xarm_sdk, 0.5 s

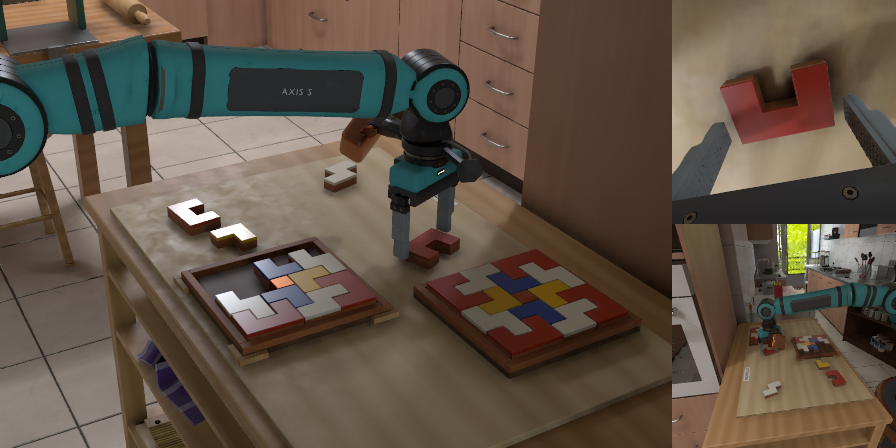R 943 167 35, 0 0 -100, -75 -66 1, 93. Camera 639 -1027 704, 13 87 -47, 99 -15 0
arm.set_servo_cartesian([942.6, 167.0, 34.6, 179.7, 0.0, -48.7])
arm.set_gripper_position(721)

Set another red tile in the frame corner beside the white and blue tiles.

arm.set_servo_cartesian([942.3, 166.8, 39.6, 179.7, 0.0, -48.7])
arm.set_gripper_position(530)
